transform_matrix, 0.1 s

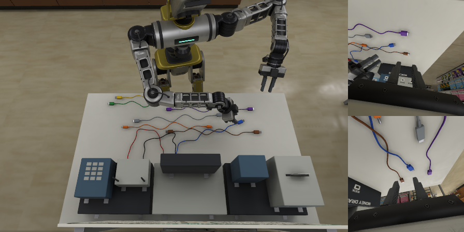R 447 191 900, 15 55 -82, -97 26 0, 37. L 358 367 978, 56 -20 -80, 35 94 0, 28. Base. Camera 837 -204 1864, -43 8 -90, 20 98 -1
right matrix: -0.213 -0.966 0.146 0.447 -0.794 0.258 0.551 0.191 -0.569 0.002 -0.822 0.900; gripper: 0.037
left matrix: -0.754 0.347 0.558 0.358 0.282 0.938 -0.203 0.367 -0.593 0.004 -0.805 0.978; gripper: 0.028
base: 0.000 0.000 0.000

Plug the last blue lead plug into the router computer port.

right matrix: -0.082 -0.995 0.056 0.440 -0.815 0.099 0.571 0.222 -0.573 0.001 -0.819 0.873
left matrix: -0.754 0.348 0.558 0.358 0.281 0.938 -0.204 0.367 -0.594 0.003 -0.804 0.978
